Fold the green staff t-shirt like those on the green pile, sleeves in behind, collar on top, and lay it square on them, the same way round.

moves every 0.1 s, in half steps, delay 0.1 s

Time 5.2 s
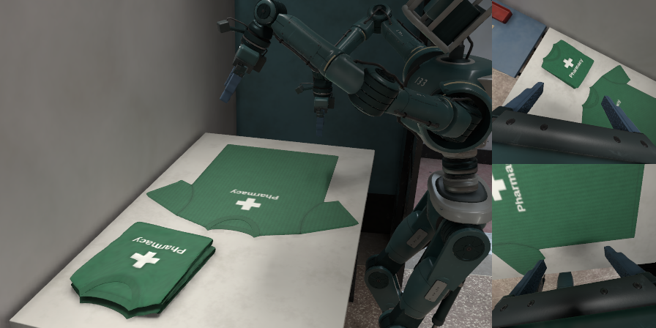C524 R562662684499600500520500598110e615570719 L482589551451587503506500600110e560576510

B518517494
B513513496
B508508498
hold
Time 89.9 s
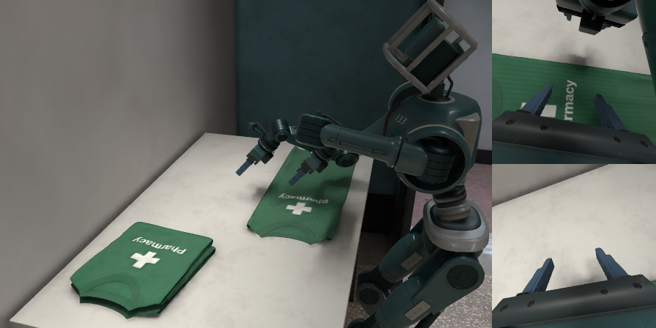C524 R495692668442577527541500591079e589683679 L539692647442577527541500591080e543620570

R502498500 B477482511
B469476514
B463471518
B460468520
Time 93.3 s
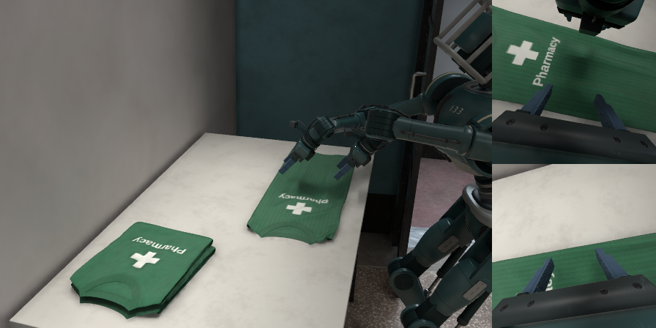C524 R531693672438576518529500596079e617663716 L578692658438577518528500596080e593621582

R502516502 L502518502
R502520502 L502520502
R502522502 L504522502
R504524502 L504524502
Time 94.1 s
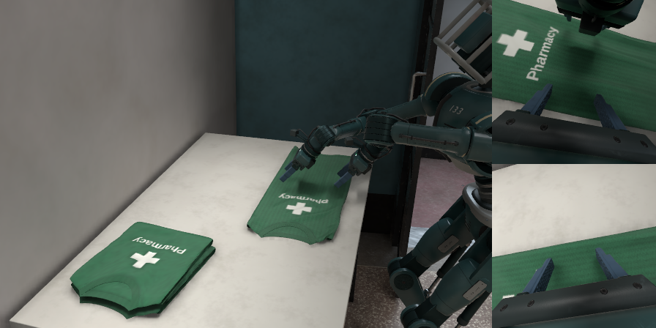C524 R532701673438576519529500596079e620666716 L579701659438577518528500596080e593626585

R502526502 L504526502500502500500
R504524502 L502524502
R502520502 L502522502
R502520502 L502520502
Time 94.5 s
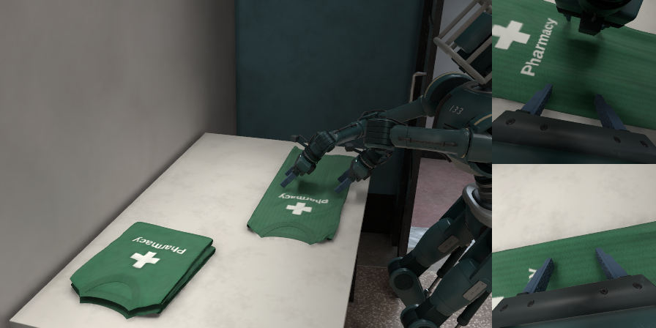C524 R533707674438576519529500596079e621669716 L580707659439577519529500596080e593630587

R502518500 L502518500
R502514500 L502514500
R502508500 L502510500
R502506500 L502506502
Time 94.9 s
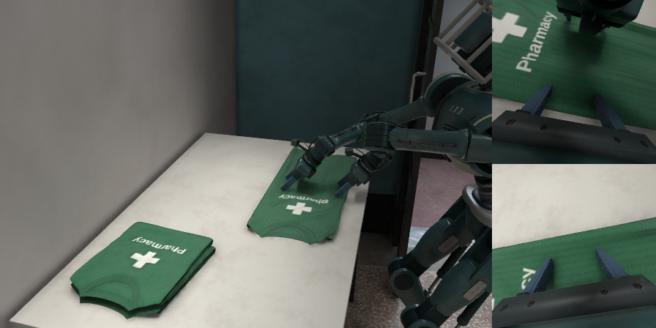C524 R533711674438576519529500596079e622670715 L580711660439577519529500596080e594632588

hold
hold
hold
R502506500500500498494 L500504500500500500494
hold
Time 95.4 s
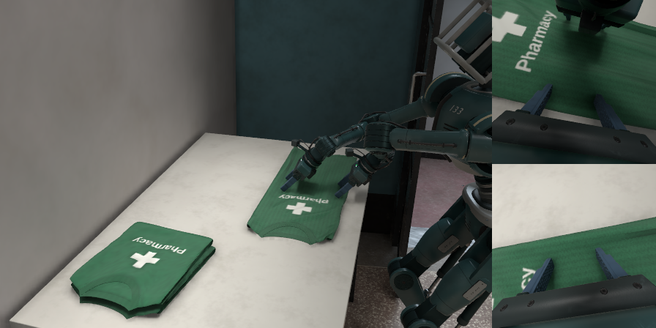C524 R533711674438576519529500596079e622670716 L580711660438576519529500596079e594633588

L500504500500500498500
R500506502
R500506502500500498494 L500504500500500498493
hold
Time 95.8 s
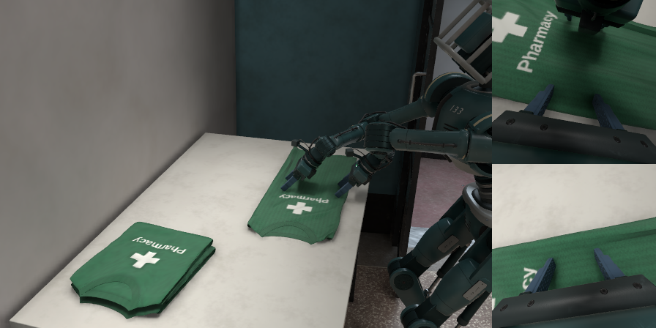C524 R533711674438576519529500596073e622670716 L580711660438576519529500596074e594633588

R500506502500500498497
hold
R500506500500500498495 L500504500500500500493
Re498494502
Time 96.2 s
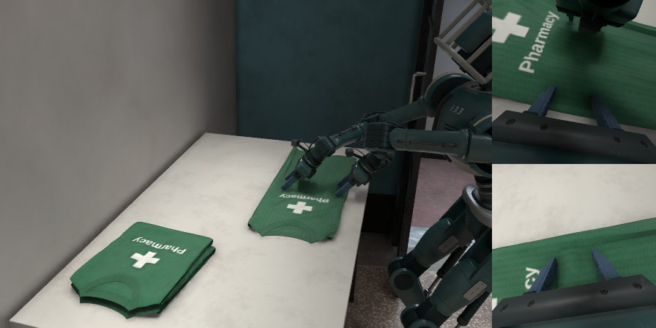C524 R533711674438576518529500596065e622670716 L580711660438576519529500596067e594633588

hold
hold
R502506502
R502506502500502498494 L500504500500500498494
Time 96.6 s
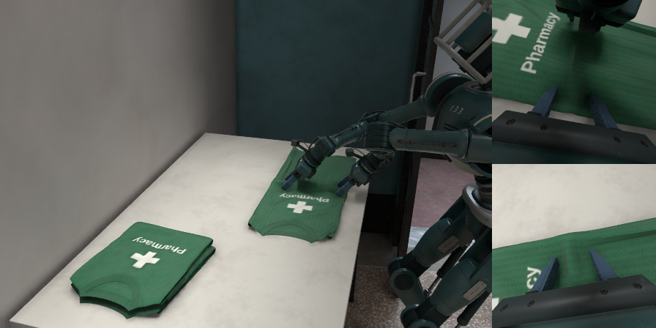C524 R533711674438576518528500596060e622669716 L580711660438576519529500596060e594633588

hold
R500506500500500498497 L500504498500500498497
hold
R500506502500500500496 L500504500500500498496
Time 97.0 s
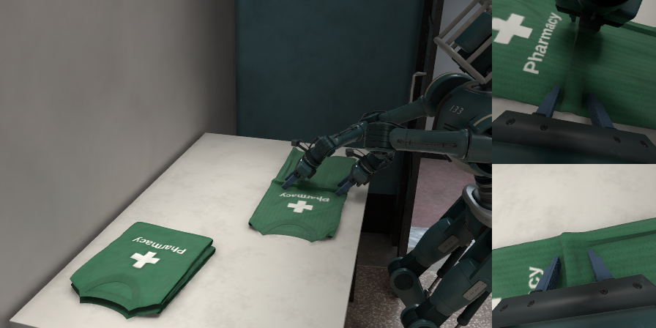C524 R533711674438576519529500596051e622669716 L580711660438576519529500596051e594632588

hold
R500506502500500498497 L500504500500500500497
hold
R500506500500500498496 L500504500498500498496
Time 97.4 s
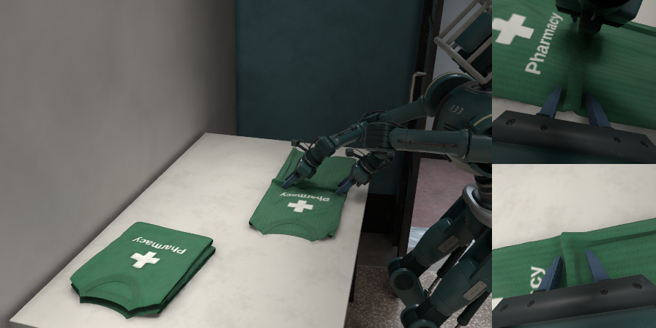C524 R533711674438576518529500596044e622669716 L580711660438576519529500596045e594632588

hold
R502506502500500500497 L500504500500500498497
hold
R500506502500500498496 L500504500500500500496
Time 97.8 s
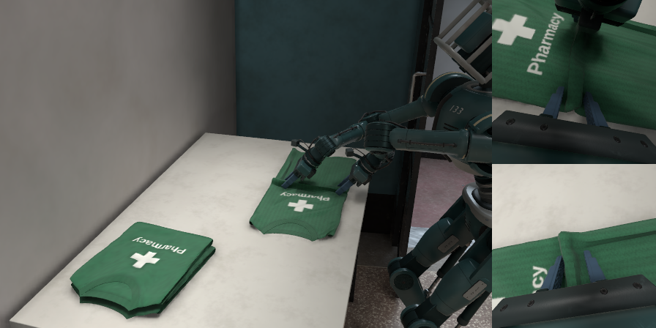C524 R533711674438576518529500596038e622670716 L581711660438576519529500596038e594632588

hold
R500506500500500498497 L500504500500500498497
hold
R500506502500502498496 L498504498500498498495
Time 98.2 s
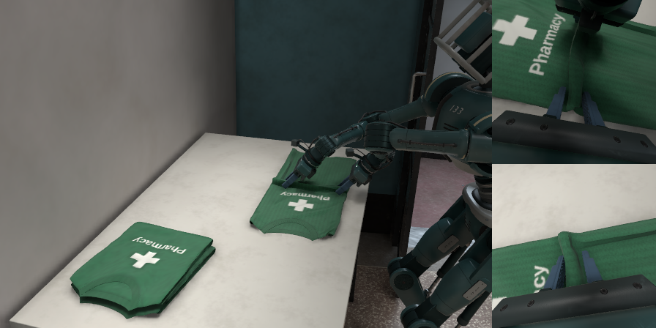C524 R533711674438576518528500596031e622669716 L581711660438576519529500596032e594632588

hold
R500506502500500500497 L500504500500500500500
hold
R502506502500500498495 L500504500498500500494
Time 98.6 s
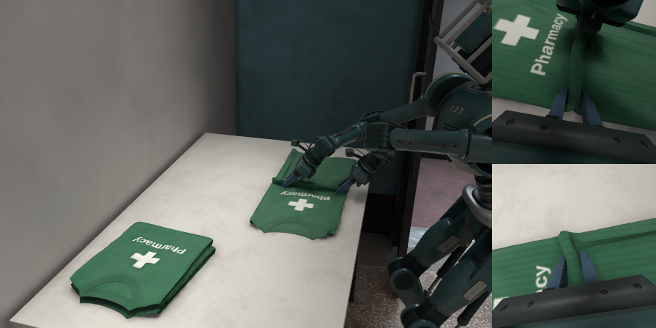C524 R533711674438576518529500596025e622670716 L581711660438576519529500596027e594633588

hold
L498504500500500498497
hold
R500506500500500498493 L498504498500500498495
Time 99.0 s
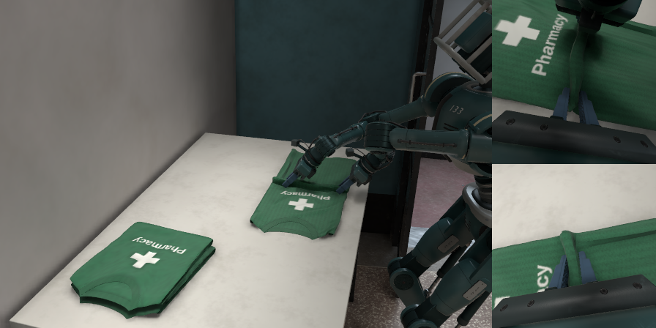C524 R533711674438576518529500596020e622669716 L581711660438576519529500596019e594632588

hold
hold
hold
R500508502500500500495 L500504498500500500494
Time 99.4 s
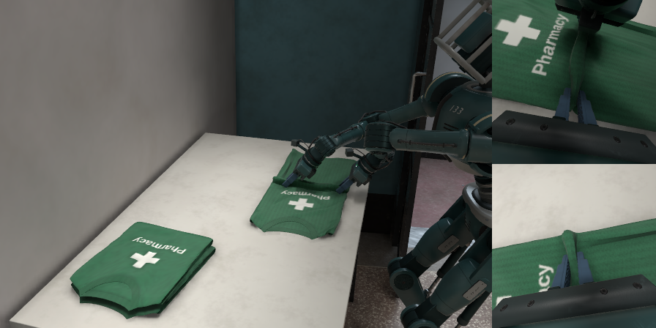C524 R533711674438576518529500596014e622669716 L580711660439577519529500596014e594632588

hold
L500506500
hold
R502508502500502498495
R502508502500502498495
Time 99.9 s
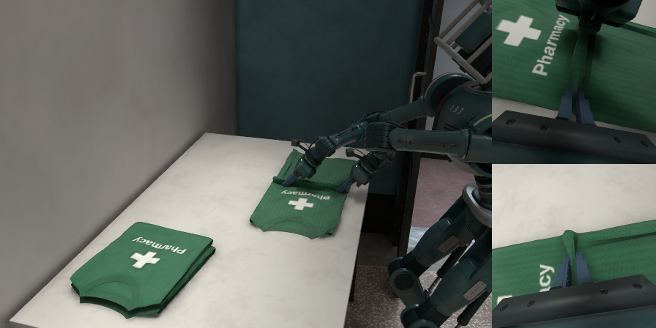C524 R533711674438576518528501596010e622670716 L581711660438576519529499596009e594633588

R500508500500500498500
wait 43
R498502500500500500500 L498502500500500500500
hold
L500502500
hold
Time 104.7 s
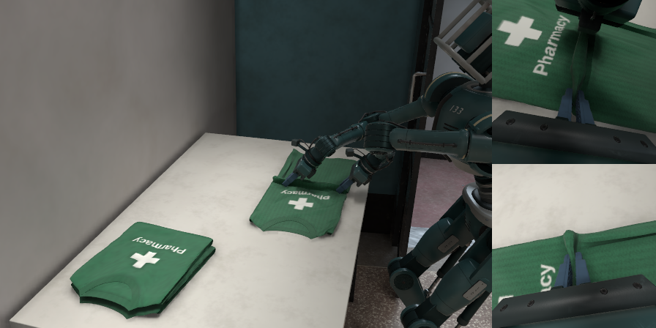C524 R533710674437576519529500596008e622670716 L580711660438576519529500596009e594632588

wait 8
R500500500 L500498500
R500496500 L500494500
R500490502 L500488500
R500482502 L500482500
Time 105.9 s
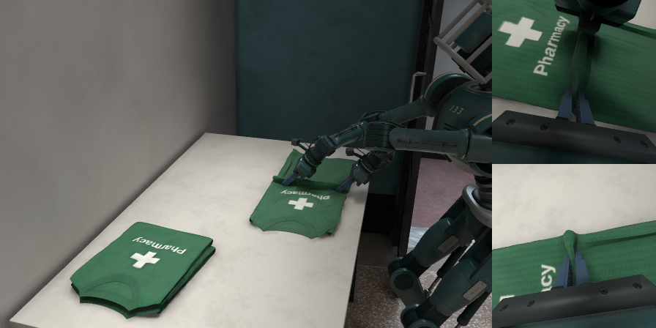C524 R533709674438576518529500596008e622669716 L581710660438576519529500596009e594631588

R500474500 L500476500
R500470500 L498472500
R500468502 L498468500
R498464502 L500464498
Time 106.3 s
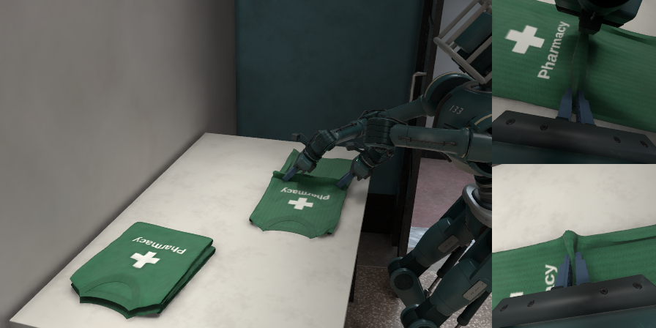C524 R533703674438576518529501596008e621667717 L580704660438576519529499596009e593627586

R498460500 L502460498
R500460498 L500460500
R500458500 L500460500
R500458502 L500458500
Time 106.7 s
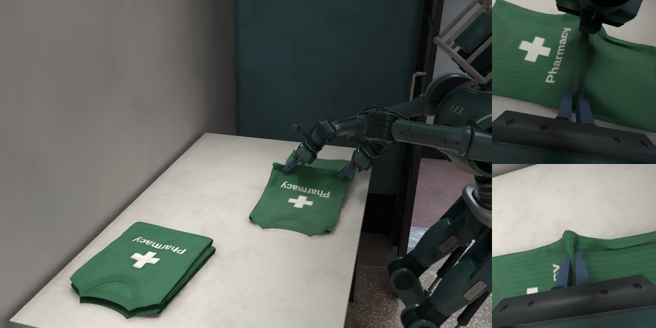C524 R533695674438576518529501596008e620665717 L581696660438576519529499596009e593623585

R500458500 L500458500
R500458500e490478502 L500458500
R500460500e490478502 L500462500
R500462500e490482500 L500464500
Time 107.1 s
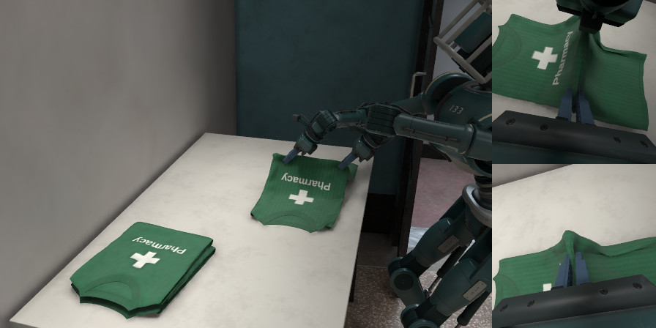C524 R533685674438576518529501596008e617660718 L581685660438576519529499596009e593616583

R498466500e492486500 L502466500
R498470500e492486498 L500470500
R500476500 L500474500
R500478500 L500480498
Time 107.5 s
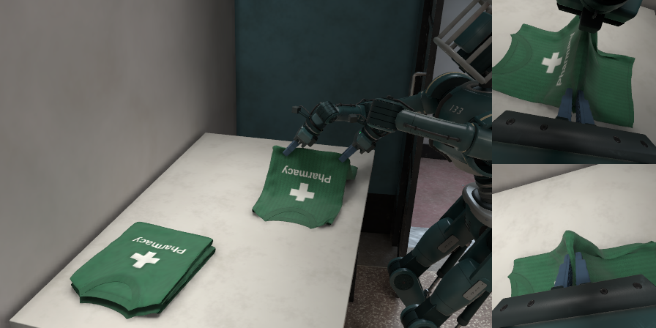C524 R533679674438576518529501596008e616658718 L581679660438576520529499596009e594613582

R500484500 L500486500
R500490500 L500490500
hold
hold
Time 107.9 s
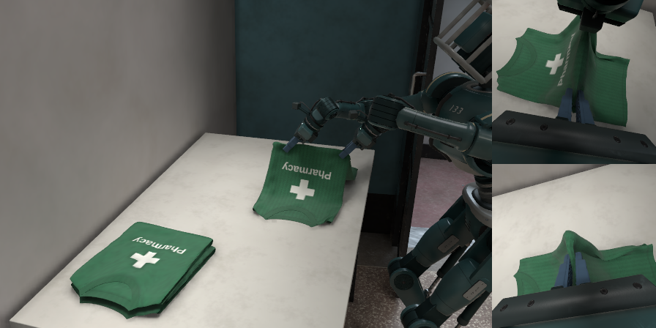C524 R533676674438576518529501596008e616656718 L581676660438576519529499596009e594611581

hold
hold
hold
L502500502
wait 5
R500498500 L500498500
R500494500 L500494500
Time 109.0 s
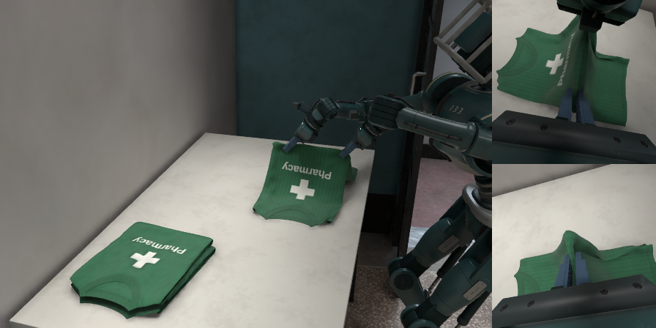C524 R533676674438576518529501596008e616656718 L581676660438576519529499596009e594611581

R500488500 L500488500
R500482498 L500484500
R500476498 L500478500
R498470500 L500470500
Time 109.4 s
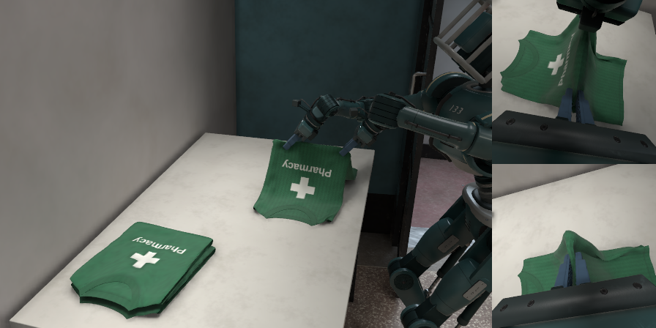C524 R533672674438576518529501596008e615655717 L581673660438576519529499596009e594609581

R498466500 L500464500
R500462500 L498462500
R500458500 L498460500
R500458500 L498460500498500500500
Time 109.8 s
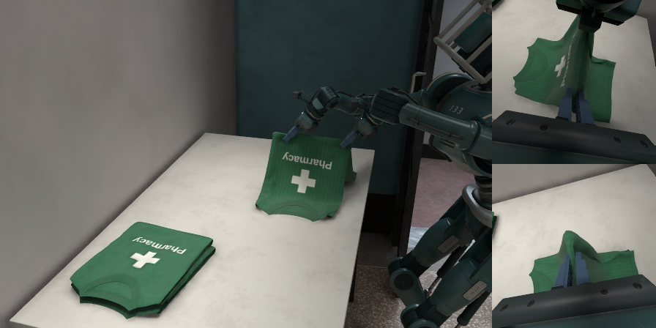C524 R533664674438576518529501596008e613651717 L581665660438576519529499596009e595605579

R500460500502502500500 L500458500
R498460500 L500458500
R498458500 L500458500
R500458502e494476500 L500460500
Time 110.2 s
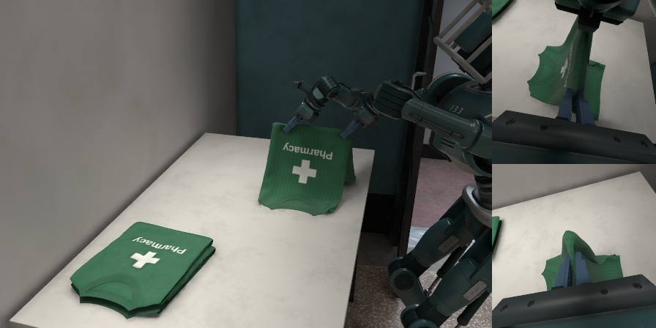C524 R533656674438576519529500596008e611648715 L581656660438576519529500596009e596602578

R500460500e494472500 L500460500500498498500
R500460500 L498458500
R500460500 L498460500500500500500
R498458500500500502500 L500460500
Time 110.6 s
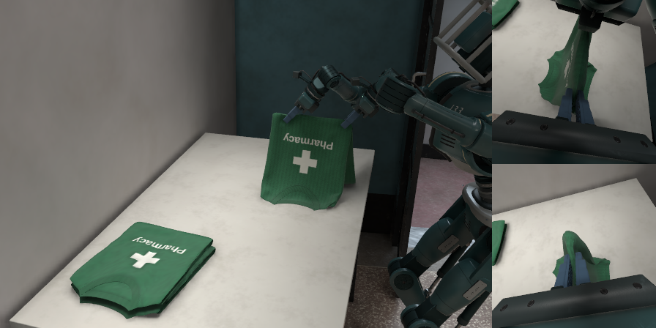C524 R533647674438576519529500596008e609642715 L580647660439577518529500596009e598598577

R498458500 L500458500
R500458500498500502500 L500458500498500500500
R500458500494500502500 L500460500496500502500
R500460498492500504500 L500460500494500504500
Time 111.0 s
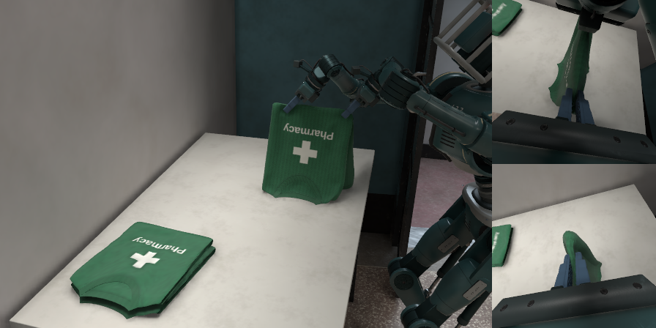C524 R533638674437575518529502596008e608638713 L580638660439577518529501596009e600594577

R500458498490500506500 L500458500492500504500
R500458500488500506500 L500458500492500504500
R498458500488500506500 L500458500492500504500
R498460500490502506500 L500460500492500504500
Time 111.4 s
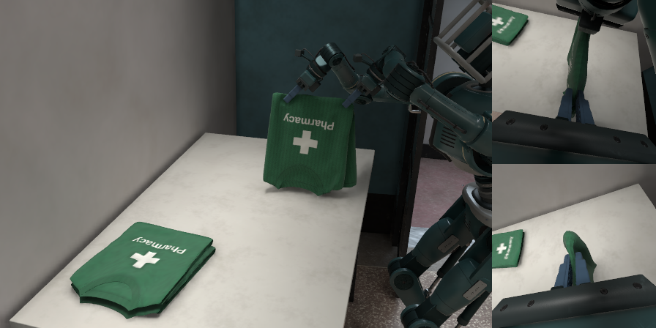C524 R533628674434574511529512595008e607634713 L580628660436576513529508595009e603588579

R500458500490502506500 L500460500492500504500
R500460500488500506500 L500460502492500502500
R500464500490500504500 L500464502494500502500
R500468500492500504500 L500470500494500504500
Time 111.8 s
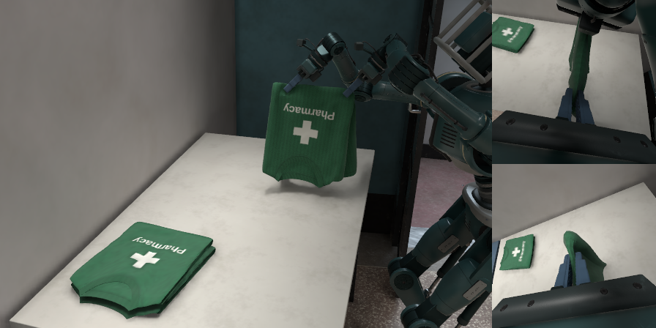C524 R533620674431572506529520594008e607631713 L580620660435575509529513595009e606585581

R500474500492500504500 L500474498
R500480502494500504500 L500480500496500502500
R500486502496500502500 L500486502
R500492500 L500492502
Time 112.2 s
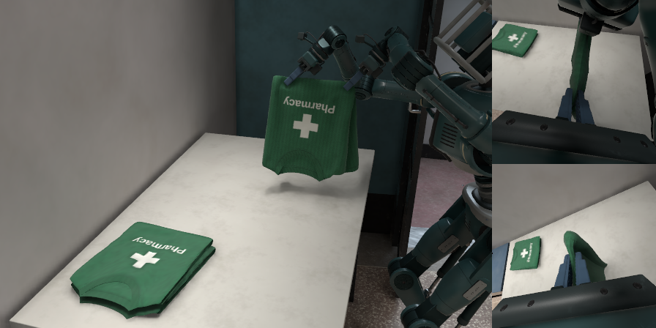C524 R533614674429571502528525593008e607629712 L580615660434575507529517594009e609582582

L500496500
hold
hold
hold
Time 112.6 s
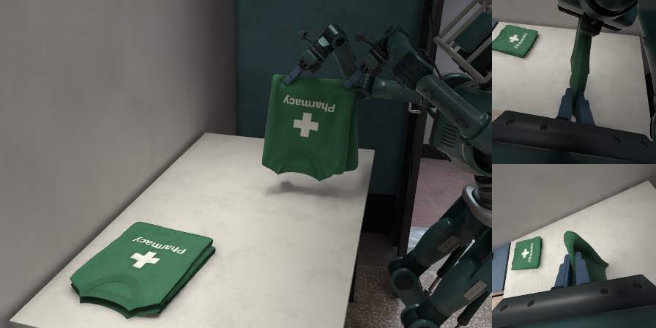C524 R533614674430571502528525593008e607629712 L580615660434574507529517594009e609582583

hold
hold
R502500500
hold
hold
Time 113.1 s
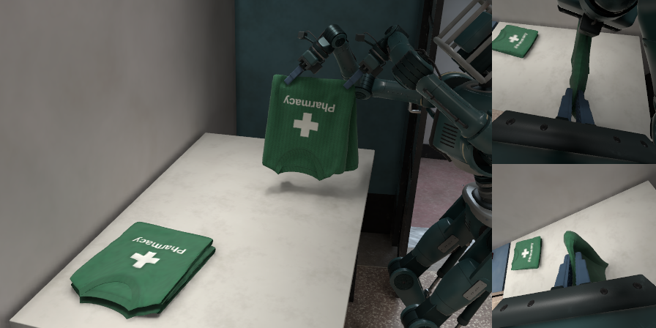C524 R533614674430571502528525593008e607629712 L580615660434574507529517594009e609582582

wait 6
R500498500498500502500 L500500498
R498498498 L498500498498500500500
R496500496 L496500496
R494500494496500500500 L494498494498500502500
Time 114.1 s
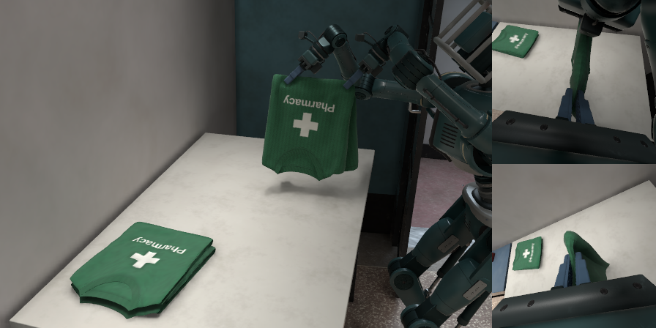C524 R533614674429570501528526592008e607629712 L580615660434575506529518594009e609582582

R492498492494502502500 L492498490498500502500
R492500490494502502500e500494498 L492498488496500502500
R490500490494502502500e500494500 L490500488496502502500
R488498490494502504500e496504492 L488498486496502502500
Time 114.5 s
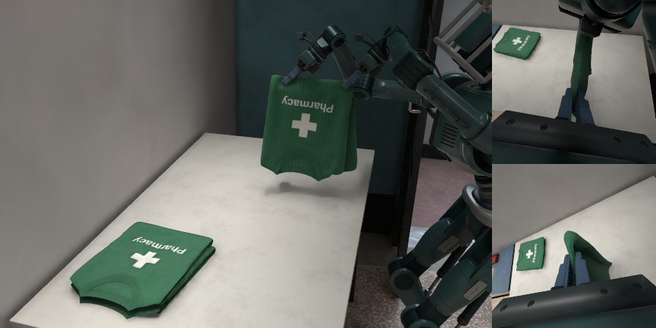C524 R531614671428570499529531591008e607628711 L578614657432574505529520593009e608582581

R486498486494500504500e494506488 L484498484496500502500
R484500482492500504500e494504488 L484498482494500502500
R484498482490502504500 L484498480494502502500
R484498482490502504500 L482498480494502502500
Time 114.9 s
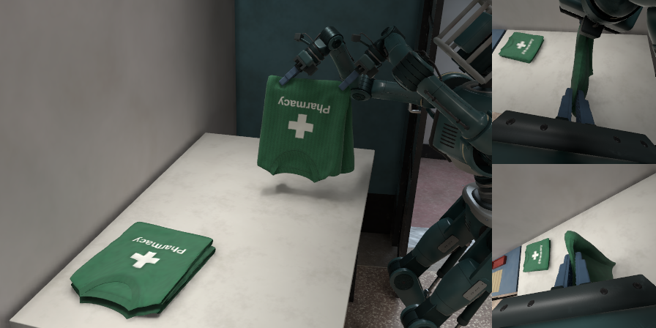C524 R528614668427568496528535589008e606629709 L575614654432573503529524593009e608582579

R482498480490502506500 L480498478494502502500
R480498480490502506500 L480498478492502504500
R478498480488502506500 L478498476492502504500
R478498478488502506500 L478496474492502504500
